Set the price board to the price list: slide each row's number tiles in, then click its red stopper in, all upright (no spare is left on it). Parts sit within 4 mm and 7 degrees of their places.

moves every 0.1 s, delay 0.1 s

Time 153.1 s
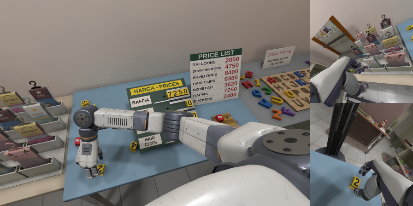C550 R445660302501600500495500400045t515517624i524577625m506577625r490540566l479539559e523610318 L366608271500600500570500429038t515480624i524427625m506427625r490459566l479461559e374554170 E469549

hold
hold
hold
R500505501
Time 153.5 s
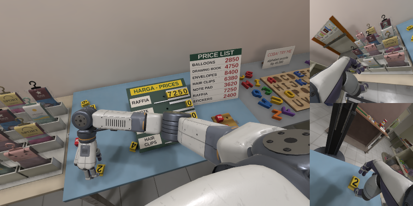C550 R444660301500600500495500400045t515517624i524577625m506577625r490540566l479539559e521610317 L365608271500600500570500429038t515480624i524427625m506427625r490459566l479461559e373554170 E469549

R500510500
R500514500
R500515500
R500513500t501509499i500496500m500495499r500500499
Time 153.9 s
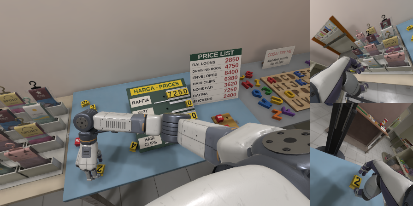C550 R444665301500600500495500400045t515517624i524577625m506577625r490540566l479539559e521610316 L365608271500600500570500429038t515480624i524427625m506427625r490459566l479461559e373554170 E469549

R500509500t500505500m500495500r500500501
R499505500t500504500i500495500m500495500
Rt500502500i500495500m500496500r500500501
R500500500t500503500i500495500m500496500
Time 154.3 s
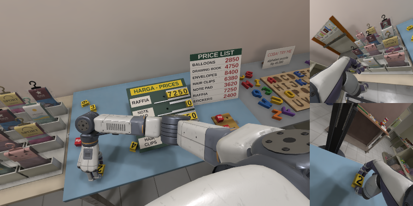C550 R444668301500600500495500400035t515522624i524572625m506571625r490540566l479539559e521611315 L365608271500600500570500429038t515480624i524427625m506427625r490459566l479461559e373554170 E469549

hold
Rt501507499i500497499m500497499r500500499
Rt502521494i499491497m500491496r500500497l500501498
Rt503533488i498485495m499486494l501500497
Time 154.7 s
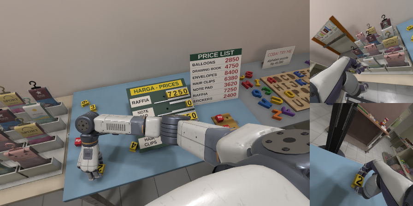C550 R444668301500600500495500400031t515523624i524569625m506569625r490540566l479539559e521611315 L365608271500600500570500429038t515480624i524427625m506427625r490459566l479461559e373554170 E469549

R501499500t503530490r500500497l501500497
R503492502t503530490i498484496m499485495r500500497l501500497
R507484506500501500500t503528490i498485496m500486495r500500497
R516477515501509501500t503526492i499486497m500487496r500500497l500500498
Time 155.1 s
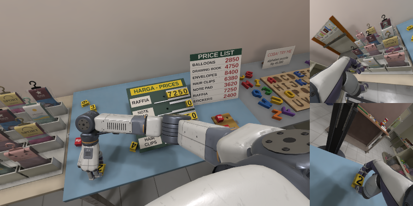C550 R445666302500600500495500400029t515525624i523569625m506568625r490540562l479539555e521611315 L366608271500600500570500429038t515480624i524427625m506427625r490459566l479461559e373554170 E469549

R526474524502518501500t502522493i499489497m500489496r500500497l500500498
R534475529503528501500t502519495i499490498m499491497l500500498
R536479531504535502500t501516496i499492498m499492497r500501497l500501498
R536483531504540503500t501513497i499493498m500493498
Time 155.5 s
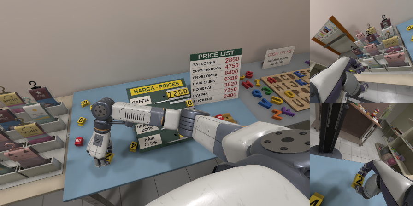C550 R456656311499600504466503406029t515525624i524569625m506569625r490540559l479539553e537611320 L365608271500600500570500429038t515480624i524427625m506427625r490459566l479461559e373554170 E469549

R534485530504541504500t501512497i499494498m500494498l500501499
R534487529504543505500t501512498i499494499r500501499l500501499
R533488528504545506500t501515497i499493499m500493498l500501499
R533490528503546507500t502519495i499491498m500491497r499502499l500501499
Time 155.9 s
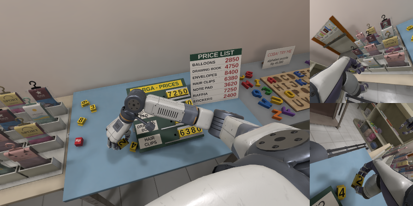C550 R470650324497599511419504441030t515524624i523569625m506569625r490541557l478541551e564612319 L365608271500600500570500429038t515480624i524427625m506427625r490459566l479461559e373554170 E469549

R533490528503546508500
R532491528503545509500t501517496m499492498
R532491528504546509500t501516496i499492498e537506464
R532492528503546510500t501515496i499493498m499493497r500501500e527513458
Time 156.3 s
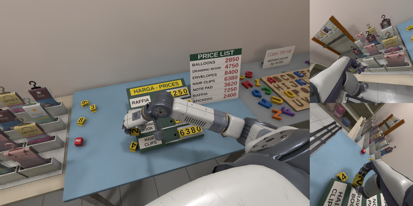C550 R483646336494598518400494502030t515524624i524569625m506569625r490542556l478542551e586611309 L365608271500600500570500429038t515480624i524427625m506427625r490459566l479461559e373554170 E469549

R533492529503545511500t501514496m500493497e516518454
R534493530502544512500t501513497m500494498e506522451
R535495531502543512500t501516496m500493498
R536497532502541512500t502520495i499490498m500491497
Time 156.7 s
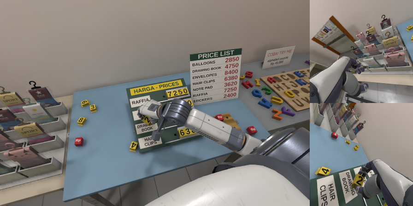C550 R499641350492596526427476564030t515524624i523569625m506569625r490543556l478542551e593620286 L365607271500600500570500429038t515480624i524427625m506427625r490459566l479461559e373554170 E469549

R536499534501538512500t502521495
R536503534501534510500t502521494i499489497m500490496
R533508532500528509500t502520495m499490497
R524512524500517505500t501518495i499490497m499491497
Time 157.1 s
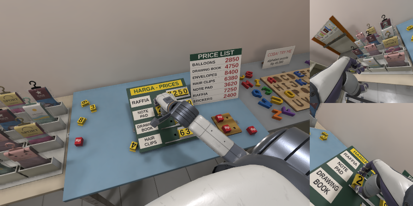C550 R512641362491594532465467588029t515524624i524569625m507569625r490543556l478542551e588626275 L365607271500600500570500429038t515480624i524427625m506427625r490459566l479461559e373554170 E469549

R515513516500508502500t501517496i499492498
R506509508t501516496m500492497
R502504502t501515496
Rm500493498
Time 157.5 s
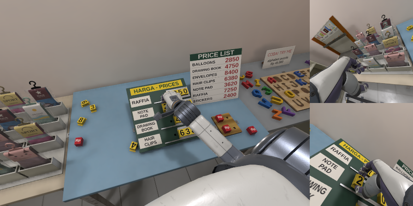C550 R518645367491594533476466591030t515524624i523569625m506568625r490543556l478542551e585628272 L365607271500600500570500429038t515480624i524427625m506427625r490459566l479461559e373554170 E469549

hold
hold
R502504502t502518495m499492497
R504508504
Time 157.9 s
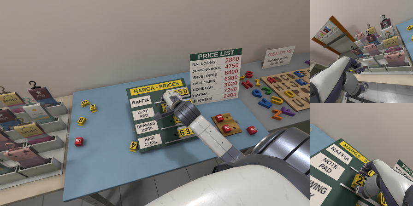C550 R518645367491594533476466591030t515524624i523568625m506569625r490543556l478542551e585628272 L365607271500600500570500429038t515480624i524427625m506427625r490459566l479461559e373554170 E469549

R505509504
R505508503i499491498m500491497
R505505501t502518495
R505503500
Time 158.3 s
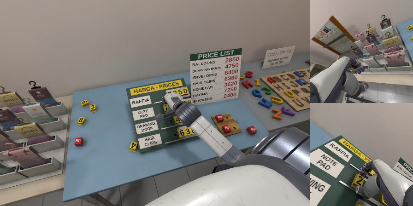C550 R520648369491594533476466591030t515524624i523569625m506568625r490543556l478542551e586627271 L365607271500600500570500429038t515480624i524427625m506427625r490459566l479461559e373554170 E469549

R506501500
R509501502
R513500504
R517500505
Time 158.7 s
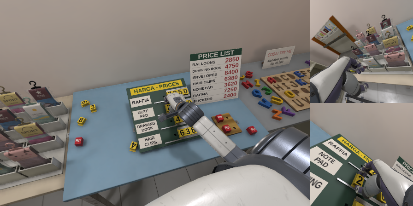C550 R524649369491594533476466591030t515524624i523569625m506568625r490543556l478542551e589626270 L366608271500600500570500429038t515480624i524427625m506427625r490459566l479461559e373554170 E469549

R522500507
R527500508
R530500508
R530500508
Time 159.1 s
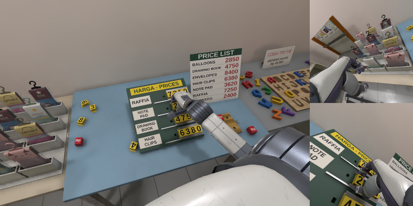C550 R532649372491594533476466591030t515524624i523569625m506568625r490543556l478542551e595623270 L365608271500600500570500429038t515480624i524427625m506427625r490459566l479461559e373554170 E469549

R526500507
R520500506t500513497i500493499m500494498e517486502
R510500503t500505499i500498499m500498499e510491502
Rt500499500i500501500m500501500e504497501
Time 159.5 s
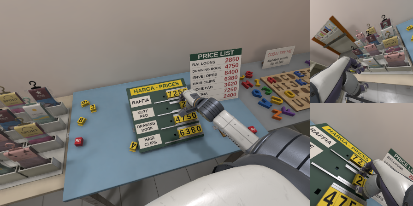C550 R542649374491594533476466591030t515524624i524569625m506569625r490543556l478542551e602617270 L365607271500600500570500429038t515480624i524427625m506427625r490459566l479461559e373554170 E469549

R500501500t500497500i499503500m500503500
hold
Ri500502500
R501499500t500495500i500505500m500505500r500499501l500499501
R503493497m500505500r500500503
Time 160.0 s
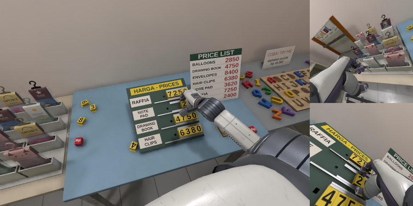C550 R542649374491594533476466591036t515521624i523572625m507572625r490543556l478542551e603616271 L365607271500600500570500429038t515480624i524427625m506427625r490459566l479461559e373554170 E469549

R509487494i500504500r500498506l500499504
R524486490497500499500r500499504l501498505
R539490488494500498500r500497504l501499506
R551499489490500497500r500498503l500500503
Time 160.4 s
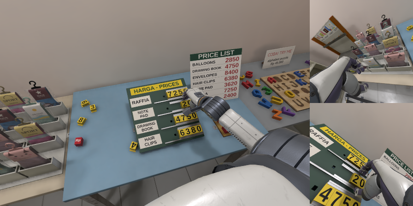C550 R547645372492594532476467591045t515517624i523577625m507577625r490541561l478540554e608612269 L366608271500600500570500429038t515480624i524427625m506427625r490459566l479461559e374554170 E469549

R556508491487500497500r500499503l500500503
R556513494486500497500
R555517495485500496500r500500502
R551519495487500496500r500501502l501500501
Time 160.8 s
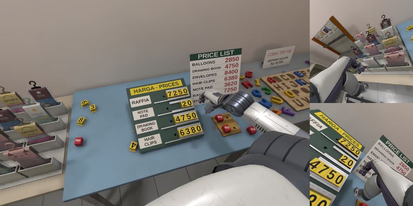C550 R569647367495599516475483595045t515517624i523577625m507577625r490540565l478539559e622594267 L365607271500600500570500429038t515480624i524427625m506427625r490459566l479461559e373554170 E469549

R546519495490501497500e509480501
R534517496494501498500e501499495
R520514497497500499500e498505496
R508509499e498504498
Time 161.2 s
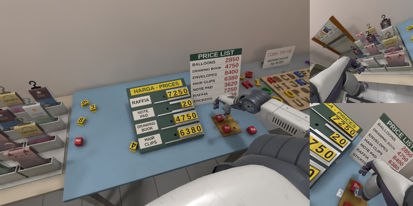C550 R587654364499600501475498597045t515517624i523577625m507577625r490540566l479539560e626585268 L365607271500600500570500429038t515480624i524427625m506427625r490459566l479461559e373554170 E469549

hold
hold
hold
hold
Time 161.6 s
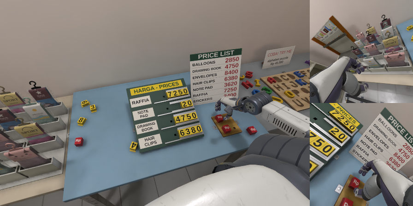C550 R589657364500600501475499597045t515517624i523577625m507577625r490540566l479539560e626586267 L365608271500600500570500429038t515480624i524427625m506427625r490459566l479461559e373554170 E469549

R501504499
R501510499499501499500
R501515500
R501516500
R500513500t501509499i500495499m500496499r500500499l500500499
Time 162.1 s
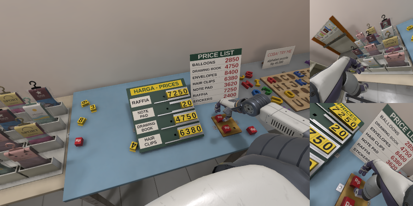C550 R590661364500600500475501597045t515517624i523577625m507577625r490540566l479539560e625588268 L365608271500600500570500429038t515480624i524427625m506427625r490459566l479461559e373554170 E469549

R500509500t500505500i500495500m500496500l500500499
R500504500t500511500i500489500m500489500l500499500
Rt500509499i500496500m500496500r500500499l500500499
Rt502522494i499490498m499491497r500500497l500500498
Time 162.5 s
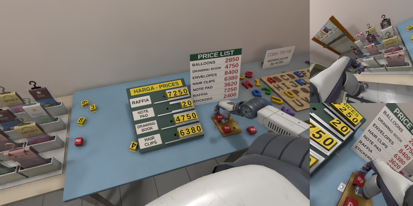C550 R590664364500600500475500597034t515523624i523571625m507572625r490540566l479539559e624589268 L365608271500600500570500429038t515480624i524427625m506427625r490459566l479461559e373554170 E469549

Rt504533487i498485495m499486494l501500497
Rm499485494r500500497l501501497
R499499500t503533487i498481494m499482493r500500497
R497492499l501501498
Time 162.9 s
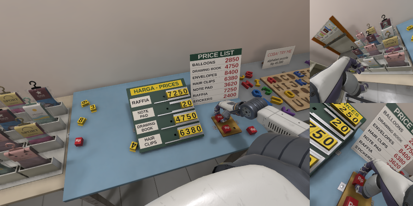C550 R590664364500600500475500597029t516527623i523570625m506570625r490540563l479539556e625589268 L365608271500600500570500429038t515480624i524427625m506427625r490459566l479461559e373554171 E469549

R493483497501500500500r500500497l500500498
R480475489502500500500l500500498
R467472480504500501500
R456473473506500502500r500501498l500501498
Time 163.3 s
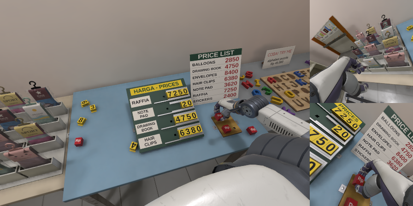C550 R584657361500600502475499597029t515526624i523570625m505570625r490540559l479540553e624591262 L365608271500600500570500429038t515480624i524427625m506427625r490459566l479461559e373554170 E469549

R450476470507500502500
R447481469508499503500
R445484468509499503500m500483494r500501499l500501499
R445487468510500503500
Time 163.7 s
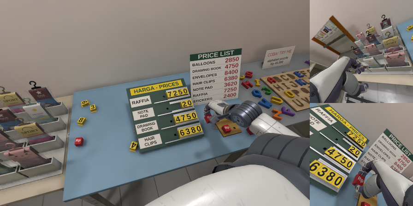C550 R567648351498599511475489596029t515526624i523570625m505570625r490541557l478541552e619598253 L365608271500600500571500429038t515480624i524427625m506427625r490459566l479461559e373554170 E469549

R445489468510500503500
R444493468509499503500t502533487r499501499e460531468
R444498471509499503500e456529468
R453512480507500503500
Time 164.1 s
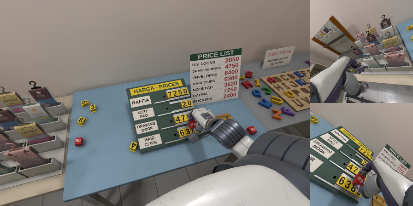C550 R543644339494597525476475594029t515526624i523570625m506570625r490542557l478542551e604612240 L365608271500600500571500429038t515480624i524427625m506427625r490459566l479461559e373554171 E469549

R463524489506500502500
R481527498
R495522504
R502513505
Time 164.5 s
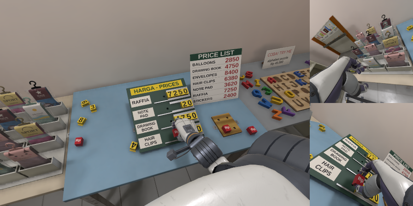C550 R528652334492594533476466591028t515526624i523570625m506570625r490542556l478542551e588620230 L366608271500600500570500429038t515480624i524427625m506427625r490459566l479461559e374554171 E469549

hold
hold
hold
R501504501
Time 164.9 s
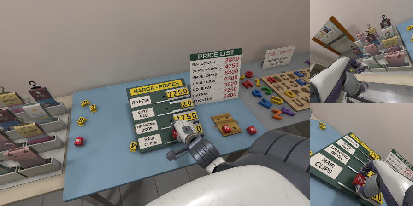C550 R528654335492594533476466591028t515526624i523570625m506570625r490542556l478542551e588621230 L365607271500600500570500429038t515480624i524427625m506427625r490459566l479461559e373554170 E469549

R502508503
R503509503
R502508503
R501507502
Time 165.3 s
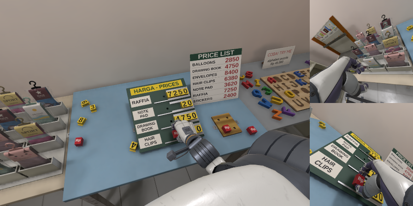C550 R529657336492594533476466591028t515526624i523570625m506570625r490542556l478542551e588621231 L365607271500600500570500429038t515480624i524427625m506427625r490459566l479461559e373554170 E469549

R500506502501500500500
R500505502
R500505502
R500503502
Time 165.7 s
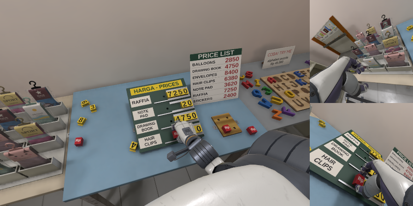C550 R529659336492594533476466591028t515526624i523570625m506570625r490542556l478542551e587621231 L365608271500600500570500429038t515480624i524427625m506427625r490459566l479461559e373554170 E469549

hold
hold
hold
R500504502
R500507503
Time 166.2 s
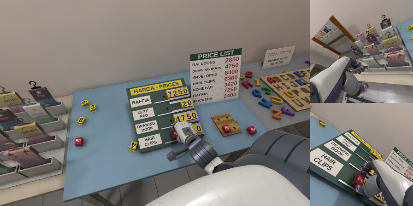C550 R529659337492594533476465591028t515526624i523569625m506570625r490542556l478542551e587621231 L365607271500600500570500429038t515480624i524427625m506427625r490459566l479461559e373554171 E469549

R500511504
R500514505
R501517507t504534487i499483495r500501499
R501520507
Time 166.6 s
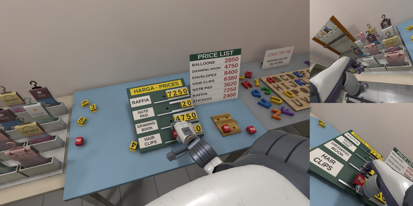C549 R529660339491593535476464590028t514526624i523569625m506569624r490543556l478542551e586622233 L365608272500600500571500429038t515480624i524427625m506427625r490459566l479461559e373554172 E469549

R501520507
R501519507
R501515506
R501510504
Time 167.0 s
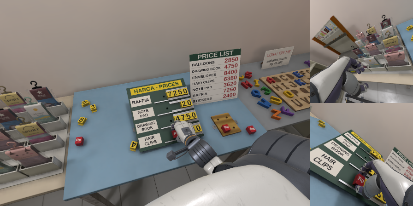C549 R529660339491593535476464590028t514526624i524568625m506569624r490543556l478542551e586622234 L365608272500600500570500429038t515480624i524427625m506427625r490459566l479461559e373554173 E469549

R501505502
R500501500
R500499499
R500499499
